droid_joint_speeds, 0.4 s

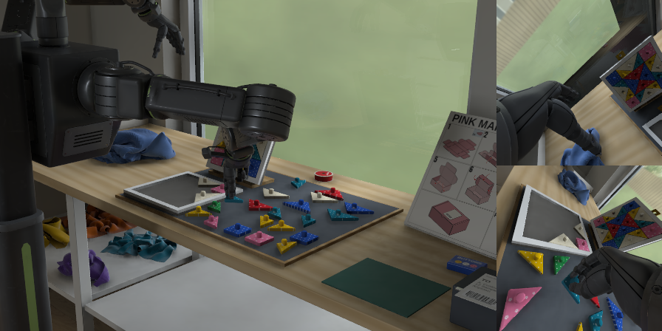R joints 88 70 -114 129 61 -34 17, 402 -179 69, 0 0 -100, 62 79 0, 6, tips 13 29 105, 21 47 106, 5 47 106, -8 34 50, -17 33 46. L joints 139 50 -121 108 91 -67 56, 528 208 365, 0 0 -100, -100 0 0, 81, tips 13 10 103, 18 -89 104, 3 -90 105, -11 -90 102, -24 -88 86. Torso joints 670. Base. Camera -681 -1322 624, 68 68 -29, 71 -71 0

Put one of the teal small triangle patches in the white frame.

[0.06, -0.79, 0.07, -0.63, 1.33, 0.00, -1.58, 1.00, 0.000, 0.000, 0.000, 0.000, 0.000, 0.000, 0.000, 0.000, 0.000, 0.000, 0.000, 0.000, -0.001, 0.003, -0.002, 0.01, 0.00, 0.00, 0.01, 0.00, 0.00, 0.00, 0.00, 0.000, 0.000, 0.000, 0.000, 0.000, 0.000, 0.000, 0.000, 0.000, 0.000, 0.000, 0.000, 0.000, 0.000, 0.000, -0.001, 0.000, 0.000, 0.000]
